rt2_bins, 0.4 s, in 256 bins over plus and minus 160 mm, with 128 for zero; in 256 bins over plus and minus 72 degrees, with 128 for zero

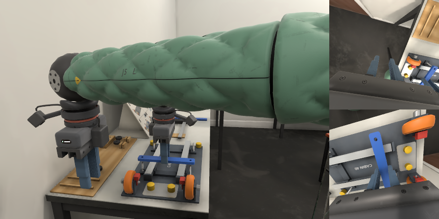R 775 236 869, 0 0 -100, 0 100 0, 23. L 884 486 952, 0 0 -100, 0 -100 0, 29. Base. Camera 645 860 1218, 19 -94 -29, -98 -19 -3

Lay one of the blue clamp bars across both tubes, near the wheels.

0 128 128 123 128 129 128 255 128 128 128 128 128 128 188 128 128 128
